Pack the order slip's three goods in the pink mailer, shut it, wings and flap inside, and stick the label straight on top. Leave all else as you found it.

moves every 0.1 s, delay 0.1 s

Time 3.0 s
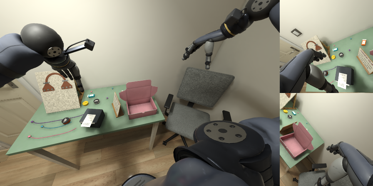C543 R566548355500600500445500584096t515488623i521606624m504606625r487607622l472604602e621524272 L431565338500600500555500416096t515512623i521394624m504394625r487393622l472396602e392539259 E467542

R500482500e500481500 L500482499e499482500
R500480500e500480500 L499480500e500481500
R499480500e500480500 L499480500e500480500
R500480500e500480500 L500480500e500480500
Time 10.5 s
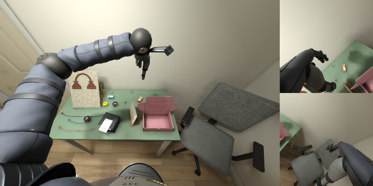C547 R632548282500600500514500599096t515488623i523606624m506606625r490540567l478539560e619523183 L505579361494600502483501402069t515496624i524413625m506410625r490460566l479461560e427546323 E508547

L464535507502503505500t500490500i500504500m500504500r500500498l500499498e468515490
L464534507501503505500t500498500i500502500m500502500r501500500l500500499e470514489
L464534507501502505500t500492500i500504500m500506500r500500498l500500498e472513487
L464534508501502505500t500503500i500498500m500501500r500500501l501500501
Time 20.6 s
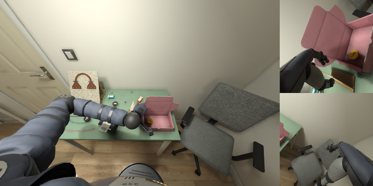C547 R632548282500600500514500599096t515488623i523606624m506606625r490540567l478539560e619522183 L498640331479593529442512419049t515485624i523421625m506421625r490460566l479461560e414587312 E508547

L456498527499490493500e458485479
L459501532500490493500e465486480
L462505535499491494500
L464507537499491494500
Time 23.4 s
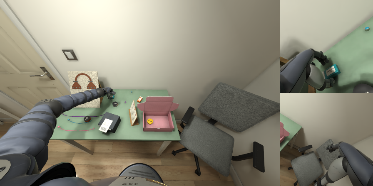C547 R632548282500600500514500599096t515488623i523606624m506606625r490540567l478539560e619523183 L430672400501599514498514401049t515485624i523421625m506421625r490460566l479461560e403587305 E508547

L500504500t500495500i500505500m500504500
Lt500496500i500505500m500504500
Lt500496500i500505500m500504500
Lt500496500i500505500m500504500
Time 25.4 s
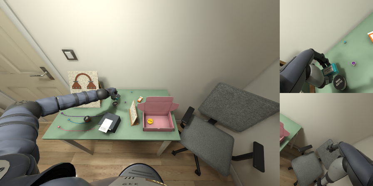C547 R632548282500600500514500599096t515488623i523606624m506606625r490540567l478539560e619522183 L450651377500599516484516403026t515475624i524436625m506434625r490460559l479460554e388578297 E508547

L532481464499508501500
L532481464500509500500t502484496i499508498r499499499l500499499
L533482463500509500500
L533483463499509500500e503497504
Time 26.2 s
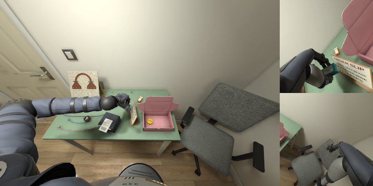C547 R632548282500600500514500599096t515488623i523606624m506606625r490540567l478539560e619523183 L480637345504599515458515411026t515475624i524436625m506434625r490458556l478459551e390578299 E508547

L542500472500511500500e525511517
L546505478499512499500e531512519
L548512484498513499500
L548516489499513500500
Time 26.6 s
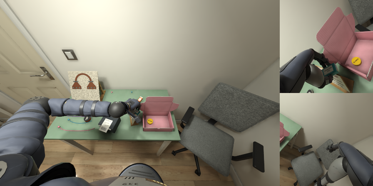C547 R632548282500600500514500599096t515488623i523606624m506606625r490540567l478539560e619523183 L500637333507599513442515420026t515475624i524436625m506434625r490458556l478459551e403584307 E508547

L547520493499513500500
L545523496499514499500e536511512
L544525498499514499500e535509511
L542524500500514499500e535508509
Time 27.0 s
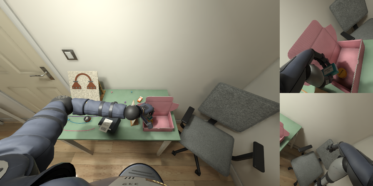C547 R632548282500600500514500599096t515488623i523606624m506606625r490540567l478539560e619523183 L518646330509599510429513431026t515475624i524436625m506434625r490458556l478459551e416588312 E508547

L534520500500512499500e529506506
L524515501500509499500e521503504
L512508501e511501502
L503502500500501499500e503500500
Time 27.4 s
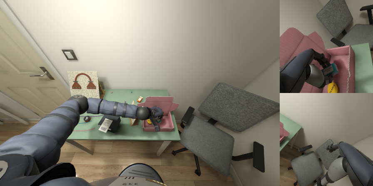C547 R632548282500600500514500599096t515488623i523606624m506606625r490540567l478539560e619522183 L533655330511599508417514445026t515475624i524436625m506434625r490458556l478459551e429591315 E508547

Le499501499
hold
L499501501
L500510500
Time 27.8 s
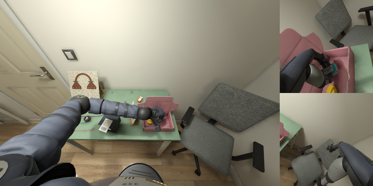C547 R632548282500600500514500599096t515488623i523606624m506606625r490540567l478539560e619523183 L535655330512599508417514446026t515475624i524436625m506434625r490458556l478459551e430591315 E508547

L500520500
L500525499
L500526500
L500525500
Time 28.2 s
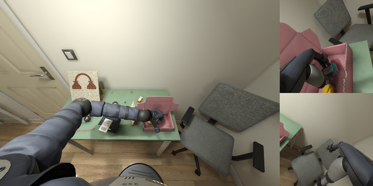C547 R632548282500600500514500599096t515488623i523606624m506606625r490540567l478539560e619523183 L535663330512599508417514446026t515475624i524436625m506434625r490458556l478459551e431595313 E508547

L500522500
L500516500
L500510500t502488498i499507499m500505499r500499500e503502499
L500506500t501496500i500502500m500502500e502500501
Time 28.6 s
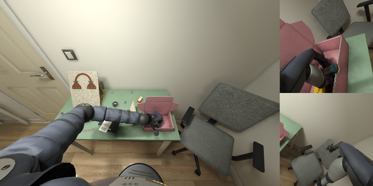C547 R632548282500600500514500599096t515488623i523606624m506606625r490540567l478539560e619523183 L535672330512599508417514446026t515475624i524436625m506434625r490458556l478459551e433601309 E508547

L500503500t500501500i500499500m500499500r500501500e501501500
Lt500502499i500498499m500498499r500501500e500501499
Lt500503499i500497499m500497499
Lt500504500i500496500m500496500
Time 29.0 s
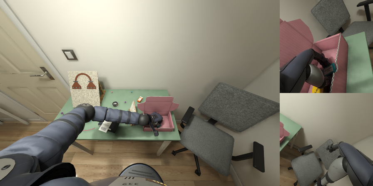C547 R632548282500600500514500599096t515488623i523606624m506606625r490540567l478539560e619523183 L535674330512599508417514446029t515477624i524434626m507433625r490458556l478459551e433601310 E508547

Lt500505500i500493500m500495500r500500503l500500503
Lr500501503l500501503
Lt500504501m500498501r500501507l501502506
Lt500504501m500499501
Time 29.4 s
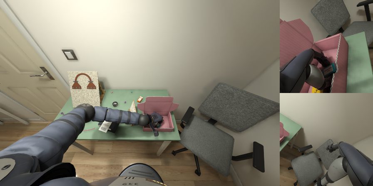C547 R632548282500600500514500599096t515488623i523606624m506606625r490540567l478539560e619523183 L535674330512599508417514446039t515481624i524427625m507428625r490459558l478459553e433601310 E508547

Lr500500504l500500503
Lr500500502l500500502
Lt500502500r500500502
hold
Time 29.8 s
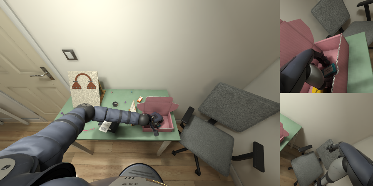C547 R632548282500600500514500599096t515488623i523606624m506606625r490540567l478539560e619523183 L535674330512599508417514446042t515483625i524426625m507427625r490460565l478461559e433601310 E508547

Lt500501500l501500501
hold
L499499500
L499487500t500499500
L500472501t500504500i500495500m500494500
L498462501499500500500t500512500i500487500m500486500
L492458500498500501500t500510500
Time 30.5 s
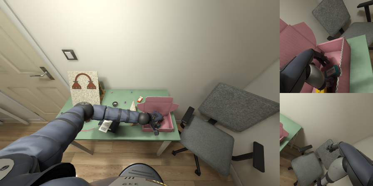C547 R632548282500600500514500599096t515488623i523606624m506606625r490540567l478539560e619523183 L535668330512599508417514446044t515484625i524425625m507425626r490459566l479461560e432598311 E508547

L477462499496499501500e476470510
L462469498494498501500e464470504
L454474498494497501500e458472498
L452477499494497501500
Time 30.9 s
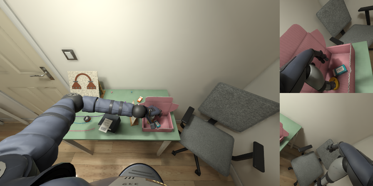C547 R632548282500600500514500599096t515488623i523606624m506606625r490540567l478539560e619523183 L525652330511599503418510444066t515493625i524413625m507413625r490459566l479461560e421586315 E508547

L450480500494498501500
L450481501495498501500
L450484502495497500500
L448488504495497500500e460473476
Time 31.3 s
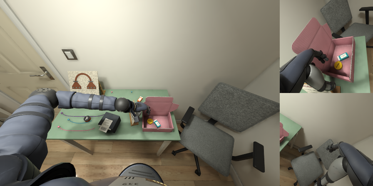C547 R632547282500600500514500599096t515488623i523606624m506606625r490540567l478539560e619522183 L503642329510599496420505440066t515494625i524413625m507413625r490459566l479461560e401574309 E508547

L447492506496497501500e463473474
L448495508497497500500
L448501510497497500500
L448505512497497500500
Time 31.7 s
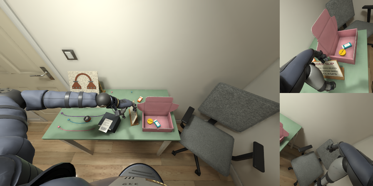C547 R632548282500600500514500599096t515488623i523606624m506606625r490540567l478539560e619523183 L480638332510599490423502436066t515494625i524413625m507413625r490459566l479461560e384564297 E508547

L448507511497497500500
L448508509497497500500
L448509507498497499500
L448511505498497499500
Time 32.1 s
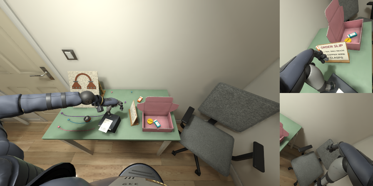C547 R632548282500600500514500599096t515488623i523606624m506606625r490540567l478539560e619523183 L457640336511598487426499432066t515494625i524413625m507413625r490459566l479461560e374560284 E508547

L448512504498497500500
L449513503498497499500
L449515503499497499500
L449516504500496499500
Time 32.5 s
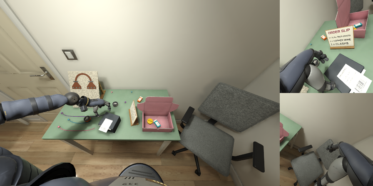C547 R632548282500600500514500599096t515488623i523606624m506606625r490540567l478539560e619523183 L431647338514598484430498428066t515494625i524413625m507413625r490459566l479461560e368560272 E508547

L450516504499496499500
L450516503499496499500
L450516503500496499500
L452516503500497499500e501503502
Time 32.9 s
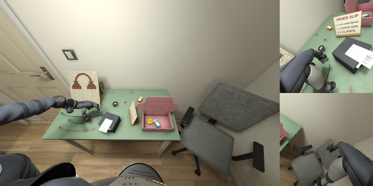C547 R632548282500600500514500599096t515488623i523606624m506606625r490540567l478539560e619523183 L412653340517597484435499424066t515494625i524413625m507413625r490459566l479461560e367561269 E508547

L461513503500497499500e502503505
L472509503501498499500
L486506501
L496502500
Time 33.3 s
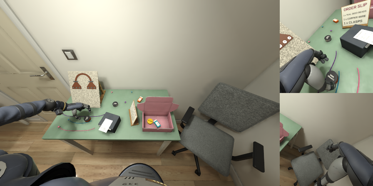C547 R632548282500600500514500599096t515488623i523606624m506606625r490540567l478539560e619523183 L394659341519597485438501421066t515494625i524413625m507413625r490459566l479461560e368563270 E508547

hold
hold
L500512500
L501524500
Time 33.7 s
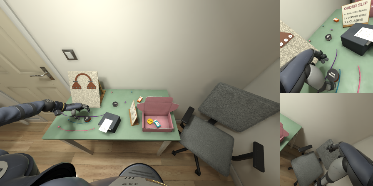C547 R632548282500600500514500599096t515488623i523606624m506606625r490540567l478539560e619523183 L393660341519597486438501422066t515494625i524413625m507413625r490459566l479461560e368564270 E508547

L501528500
L500526501
L501522500e506517505
L501517499t500496500i500505500m500504500e504517500
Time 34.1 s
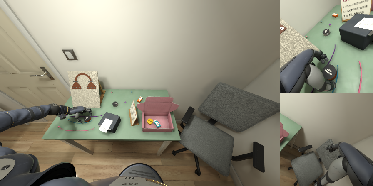C547 R632548282500600500514500599096t515488623i523606624m506606625r490540567l478539560e619523182 L394672341519597485438501422066t515494625i524413625m507413625r490459566l479461560e372572275 E508547

L500510499t500495500i500506500m500505500e502511499
L499504500500499500500i500506500m500505500e501505499
Lt500496500i500505500m500505500
Lt500496500i500505500m500505500
